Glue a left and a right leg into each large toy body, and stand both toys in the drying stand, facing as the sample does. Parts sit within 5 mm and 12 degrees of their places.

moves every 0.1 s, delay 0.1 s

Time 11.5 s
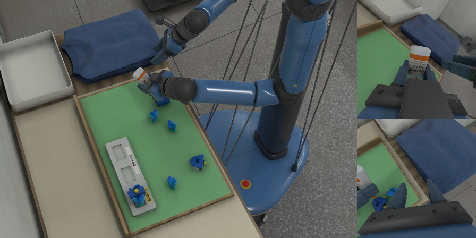C554 R476824555437577504504498600052e556784620 L469824525441556558559480578041e583791491

L500500500
L502502499500500501500
L504504499
L504505499
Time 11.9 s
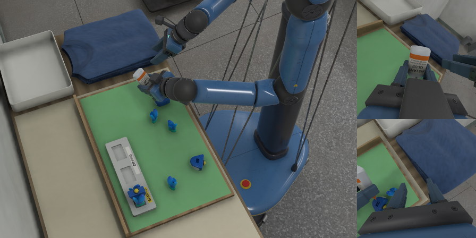C554 R476824555437577504504498600052e556784620 L469825524441555558559481578041e584791491

L503505499
L502503499501500500500
L502502499
L501501500
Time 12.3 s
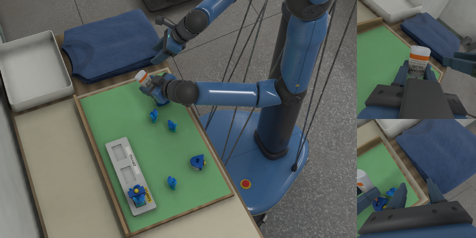C554 R476824555437577504504498600052e556784620 L471826524441555559559480578041e585791492

hold
hold
R505497491499496500500 L500490500
R511495480498491501500 L500477497500498500500
R517494469498487501500 L499466482500488499500
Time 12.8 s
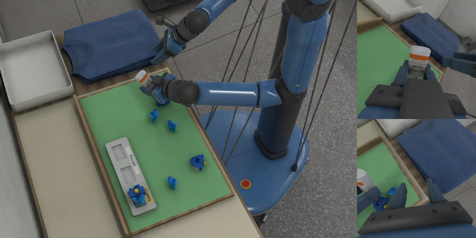C554 R478824552436577501500499600052e554784622 L471823524440555559559480578041e586791492

R520494462498485501500 L498462465500477498500
R515498467499489500500 L497466451502468496500
R507503477500494500500 L496473442504463495500
R500505488 L496478439506460496500
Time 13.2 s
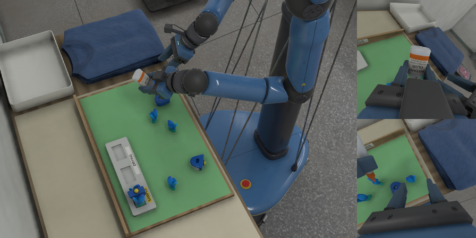C554 R485822538436576488483501598052e547786620 L470809507426557534525476594041e592790492

R498505495500499499500 L496482439507459497500
R498504499 L497486440508460500500
R499502500 L498488444509463503500
L499491458507470504500
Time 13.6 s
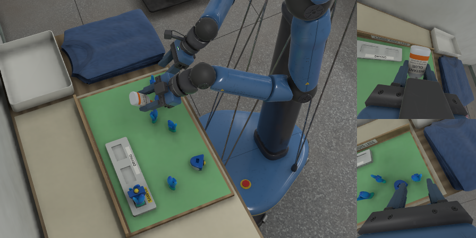C554 R484824536437577488481500598052e547786619 L469801481419558494468465588041e593790493

R500500500 L499495473504479503500
L499498487502489502500
hold
L500500500
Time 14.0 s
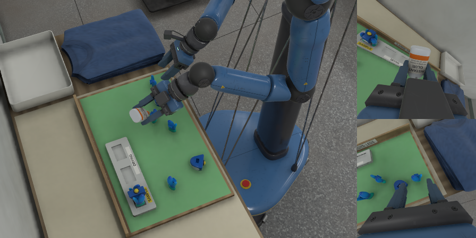C554 R484825536437577487481500598052e547786619 L469799471420555476449458575041e592790493

hold
R499501500
R494507500
R489515499500500501500
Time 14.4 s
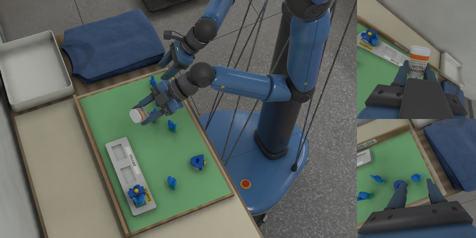C554 R483826536437577487481500598052e547786618 L469799471420555476448458575041e592790493

R486520498
R486520498
R490514498
R495507499
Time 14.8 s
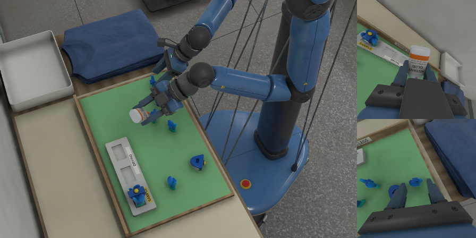C554 R477834535437576488481500598052e548787615 L469799471420555476448458575041e592790493

hold
hold
R501500500500500500460
R500500500500500500460
R500500500501500500460
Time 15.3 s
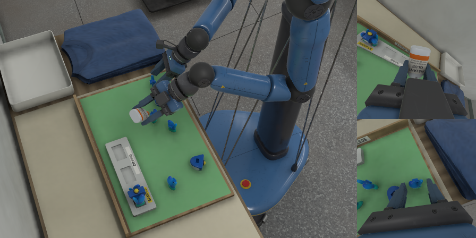C554 R477835535437576487481500598052e549787615 L469799471420555476449458575041e592790493

hold
R500499500500500500462
hold
hold
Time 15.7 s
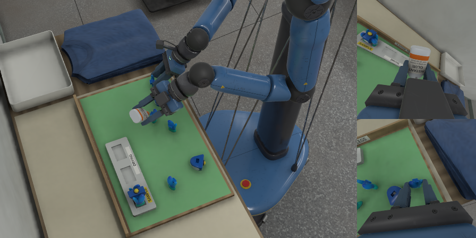C554 R477834535437576488481500598033e548787614 L469799471420555476449458575041e592790493

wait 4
R500491500497502500500
R501481499492505499500
R502478496481512496500
R503480493470520493500
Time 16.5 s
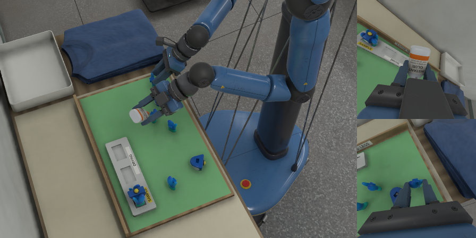C554 R477829534437576484487509599032e550787616 L469799471420555476449458575041e592790493

R504484491465525490500
R504488490464526488500
R504492490464526486500
R504494489465526484500
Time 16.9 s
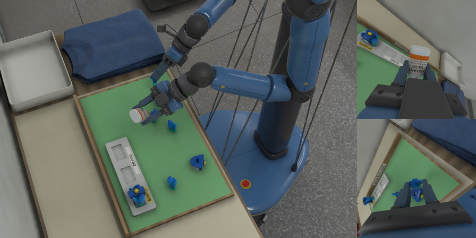C554 R479823531440574470522551583032e553785618 L469799471420555476449458575041e592790493

R504496489466527481500
R505497489466527480500
R505499489467526479500
R505501489468526477500
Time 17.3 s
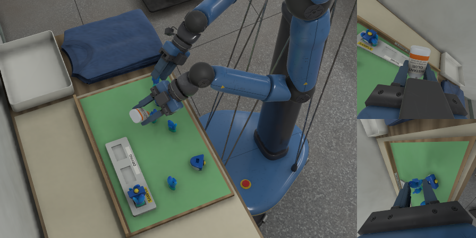C554 R481821526445570455564570531032e556784620 L469799471420555476449458575041e592790493

R504504490469526475500
R504506490470526474500
R505510490472525474500
R504513492475523474500
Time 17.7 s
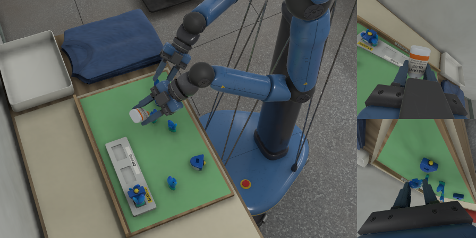C554 R482823522450566444587541472032e558784620 L469799471420555476449458575041e592790493

R502515495482518479500
R502516497489512486500
R501513498495506493500
R500508499
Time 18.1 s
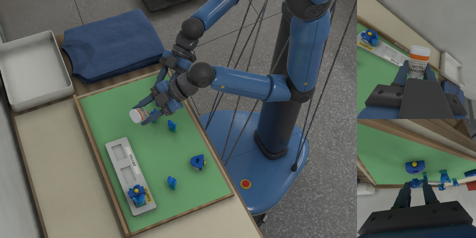C554 R484830519455565439581500441032e558784618 L469799471420555476449458575041e592790493

R500505500
R500503500500500500500
hold
hold
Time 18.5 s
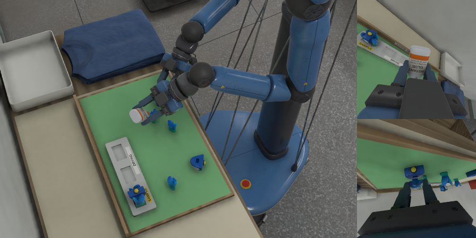C554 R484832519455565439580500440032e558784618 L469799471420555476449458575041e592790493

R500503500
R500506499500499501500
R500507499
R500507500
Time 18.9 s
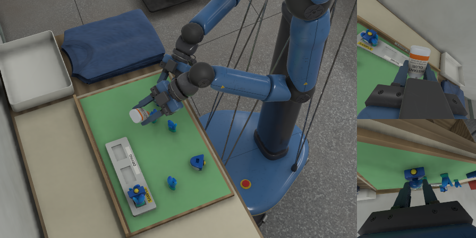C554 R484834519455564438581500441032e558785618 L469799471420555476449458575041e592790493

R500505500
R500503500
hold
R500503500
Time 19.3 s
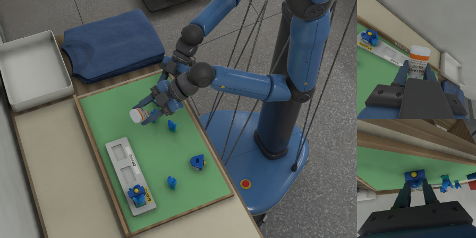C554 R484835519454564438581500441032e558785618 L469799471420555476449458575041e592790493

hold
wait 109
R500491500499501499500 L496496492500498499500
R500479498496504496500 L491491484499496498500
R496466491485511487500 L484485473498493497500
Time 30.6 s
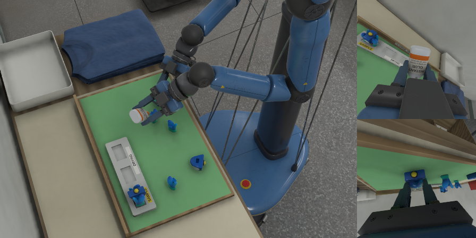C554 R484833518454564438580498440032e558784618 L468798468421556474447459574041e588791492

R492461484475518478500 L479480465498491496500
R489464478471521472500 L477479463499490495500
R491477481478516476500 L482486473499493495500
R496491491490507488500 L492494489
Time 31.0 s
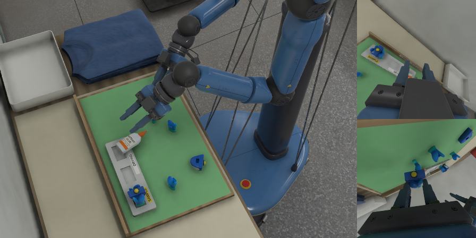C554 R481819512457556430558457430032e557786615 L460791456428559465437463568037e573791490

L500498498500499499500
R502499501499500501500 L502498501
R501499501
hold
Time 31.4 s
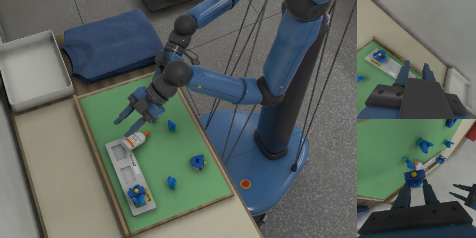C554 R480817510458554427548445432032e557786613 L458789452430561463434465566037e568791489

hold
R493499498500502494500 L503507507501501498522
R485497496500505488500 L508516516502502495500
R473495493501508481500 L513526526502503492500
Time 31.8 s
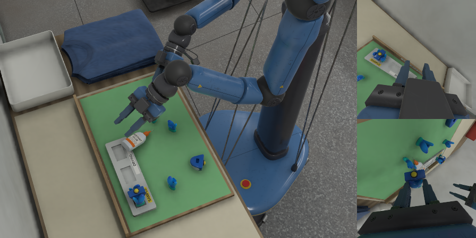C554 R478816509460556428543442431032e555788609 L459791455431563464434466567037e570791490

R463493491502511475500 L517536534503504489500
R456492490504511471500 L517543537503505486500
R455492489506510470500 L516547536502506485500
R460493491508507471500 L512548531501505484500
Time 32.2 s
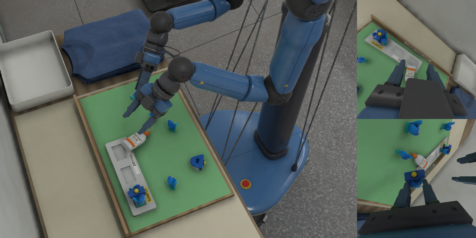C554 R464814506471570434513435425032e541791593 L465805468440574470433474569059e574791491

R467493493509505473500 L508546525501504484500
R479494496508503480500 L504536515501502488500
R489496498506501488500 L500525506501500492500
R497498500503500494500 L499515501500500495500
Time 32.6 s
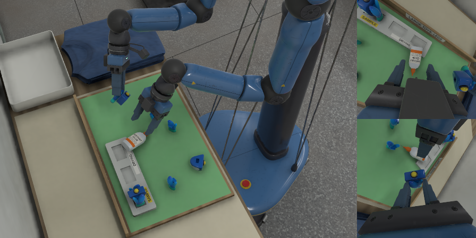C554 R449811502496584446483446418032e515787576 L468825478456586474432488573059e573791492

L499508500500500498500
L499504499
hold
hold
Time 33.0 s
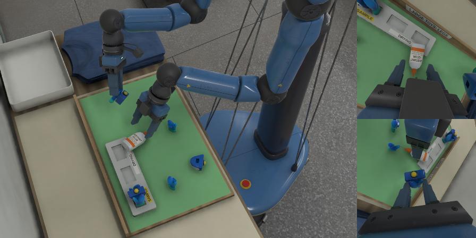C554 R448811502501585448480449416032e511786574 L468829478460588474432490572059e570791492

hold
L497509498500500499500
L494519496500499499500
L492523495
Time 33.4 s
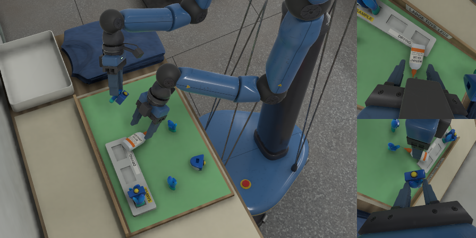C554 R448811502501585448480449416032e511786574 L467832478461588474431491572059e569791492

L491523494
L493516496
L497508498
hold
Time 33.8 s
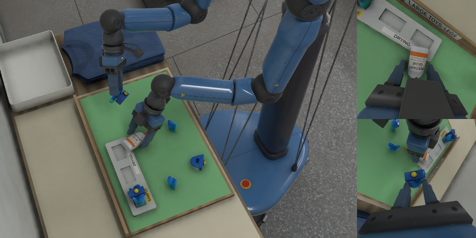C554 R448811502501585448480449416032e511786574 L464841476461588473431491572059e567790491

hold
L500500500500500500479
hold
hold
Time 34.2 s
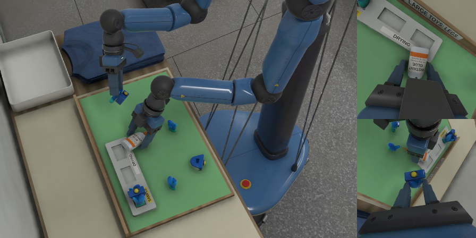C554 R448811502501585448480449416032e511786574 L464841475461588473431491572059e567790491

hold
hold
hold
hold
L501499501500500500495
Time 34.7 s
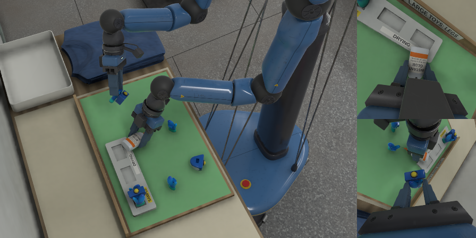C554 R448811502501585448480449416032e511786574 L464841475461588473431491572041e566790491

hold
L500500500
hold
R501500499499501500500 L500498499
R503498498496505498500 L501490497500499501500
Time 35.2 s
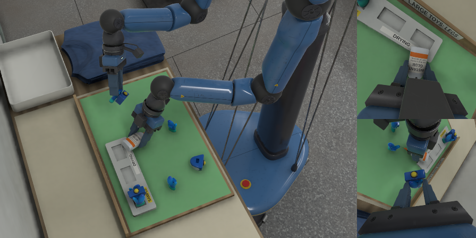C554 R448811502501585448480449417032e511786574 L464841475461588473431491572041e567790491

R506496497491511496500 L503481493500498504500
R511493495485517492500 L507470481499495509500
R517490492480522488500 L511460470497491515500
R520487491478524483500 L511453467496490519500
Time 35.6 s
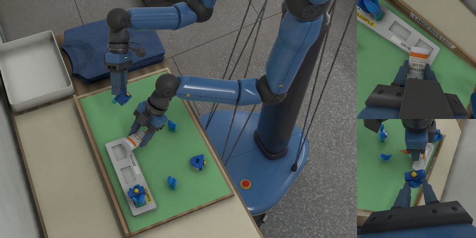C554 R453808500496573432454438436032e520789580 L466829468452582469427483566041e574791491

R521487490477524479500 L509449467496490521500
R521487490476523476500 L507446469495490523500
R521487491477522474500 L505443472494491524500
R520488492478519472500 L503441477493492525500
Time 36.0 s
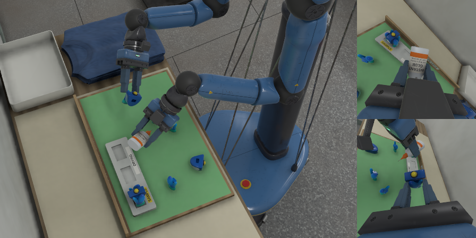C554 R461803496490551415421444475032e531791586 L470808456435563457427465559041e583791492

R518489492480516473500 L501439483493494526500
R513492494485512479500 L497439497493499527500
R508495496490508485500 L493444511493504527500
R504497498494504491500 L488465531495509520500
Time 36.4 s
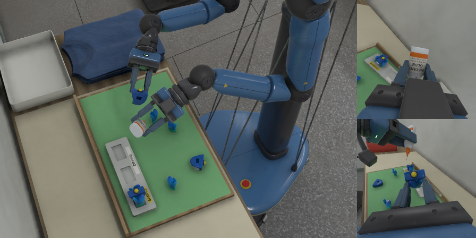C554 R468799493485533407404474506032e541791593 L469782451419529449442445560041e591791493

R502499500496502495500 L486488545498512511500
L489503540499510504500
R500500500499501499500 L494508527499506501500
L497507515
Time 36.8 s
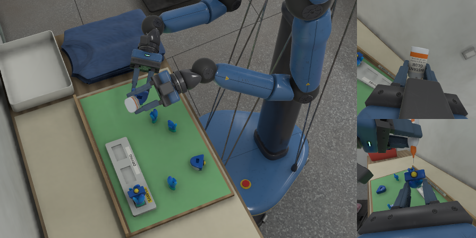C554 R468799493485529405402481510032e542791594 L465777467410515460459440569041e594790492

L499505508
L500503504
hold
L500500501
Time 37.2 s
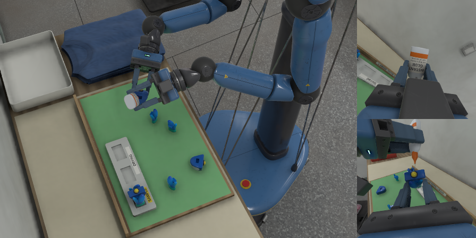C554 R469799493484529405402482511032e542791594 L464779470409515461460440569041e595790491

hold
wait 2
L501503502501501499500
L502506505
L502506506
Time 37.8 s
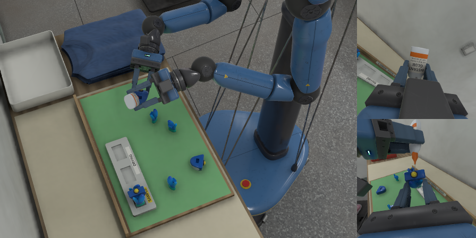C554 R469799493484529405402482511032e542791594 L464780470409516461460439569041e595790491

L501505505
L500503503
L500502502
hold
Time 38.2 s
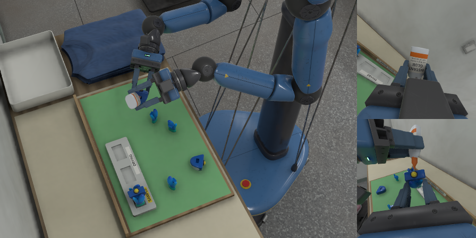C554 R469799493484529405402482511032e542791594 L465782472409516462460439569041e596790490

hold
hold
L501494492
L500489484500500499500
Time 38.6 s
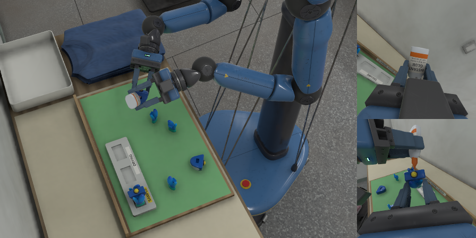C554 R469799493484529406402482511032e542791594 L465782472409516462460439569041e596790490

L495491481497500495500
R500500501501500501500 L492495484494501492500
R500500505504498506500 L494498491495501494500
R501500512508495512500 L498499497
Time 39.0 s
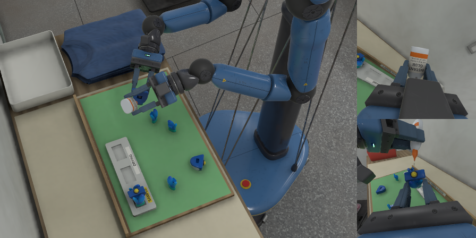C554 R469799493484530406403480510032e542791594 L463779465410521462457446572041e592790492

R504501524513492520500
R506501535518489527500 L499502504499501498500
R506501542522487529500 L490518518493508488500
R505502545524486529500 L479535533488515478500
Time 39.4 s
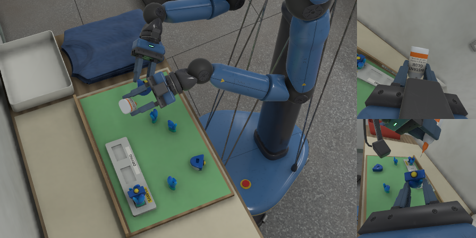C554 R470799505484545412415448489032e546791596 L461780466410524463456450575041e591791492

R505503547525485527500 L475543540486519474500
R505502547526484525500 L476544542486521474500
R505502546526483522500 L479544542487523476500
R505502542525483518500 L481544541488524477500
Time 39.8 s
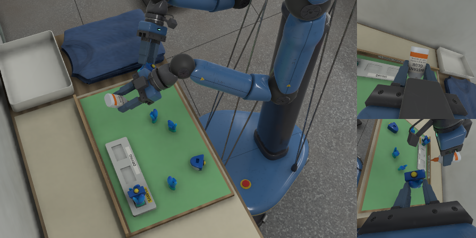C554 R472800526480567429448431450032e552790597 L451799484417552481468483593041e578791491

R504501530520486513500 L482545540489525476500
R503500518513490508500 L482546540490526476500
R501500508506495504500 L483546538492526476500
R499501502502499501500 L484546536493525476500
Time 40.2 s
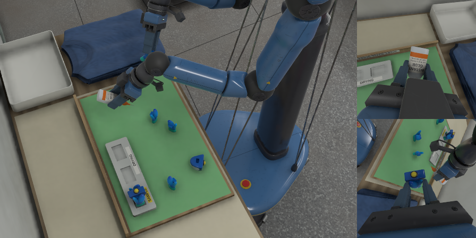C554 R474800537478580444471440425032e552790597 L442822503440580501509506599041e555788494

L487542530495523476500
L492538523497520476500
R501499500 L497530514499514481500
L500522507499507487500
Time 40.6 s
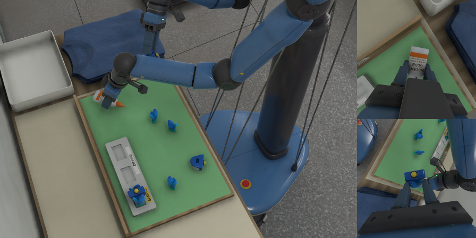C554 R473800537478580445471440425032e552790597 L437839514472595510539502592041e533778497

L501514502499503493500
L501506500500501498517
L501502499
hold
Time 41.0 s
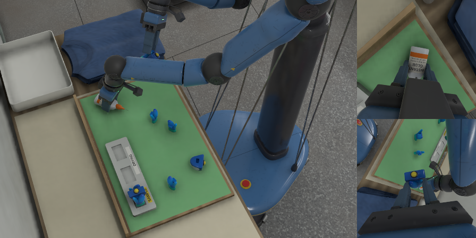C554 R474800537478580444471440425032e552790597 L437843514478597511542500591041e529776498

L500501500
hold
hold
hold
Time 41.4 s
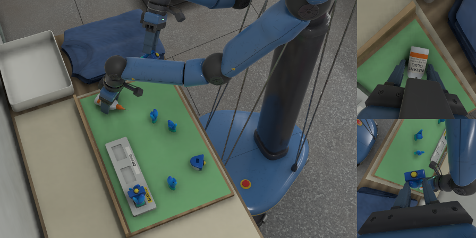C554 R474800537478580444471440425032e552790597 L437843514478597510542500591058e529776498

hold
L502489499
L506478497500499501493
L513471494503493505500
L522467490506487509500
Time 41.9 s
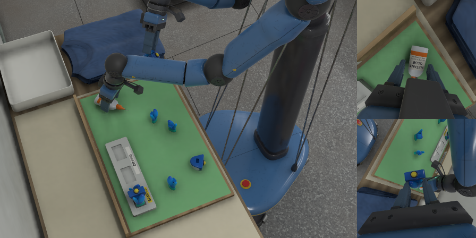C554 R473800537479580444471440425032e552790597 L438838514477597510541500591058e531777498

L534468484509479508500
L546472479512472505500
L553478476513468501500
L555483475514466498500
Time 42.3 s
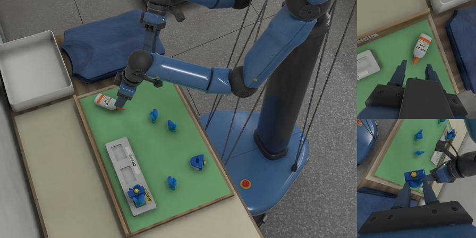C554 R474800537479580444471440425032e552790596 L455823506462592513507489599051e558789493

L556487475515465495500
L558491474515463493500
L558498474515461490500
L556505475515460487500
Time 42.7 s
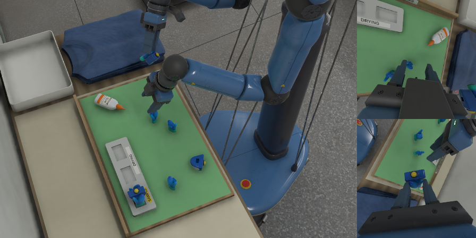C554 R473800537479580444471440425032e552790596 L480818495462592513454470583051e580791491

L542512482512467486500
L525516490508477487500
L511515496504487491500
L503511499502494495500
